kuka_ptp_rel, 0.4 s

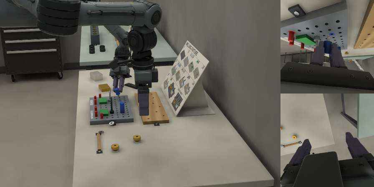R joints 75 67 -86 114 -83 -9 136, 401 -355 307, 0 0 -100, 0 -100 0, 94. L joints 39 58 -88 54 -55 43 -34, 307 431 72, -14 -67 -73, 92 -36 16, 20. Torso joints 676. Base. Camera 349 -1533 793, 3 93 -35, 100 -4 -2

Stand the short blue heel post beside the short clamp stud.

R: PTP_REL {A1 0.02, A2 -0.04, A3 0.02, A4 0.04, A5 -0.02, A6 0.03, A7 0.08}
L: PTP_REL {A1 3.28, A2 -11.35, A3 -12.53, A4 -18.49, A5 -1.05, A6 18.90, A7 6.46}
L: GRIP(0.5)
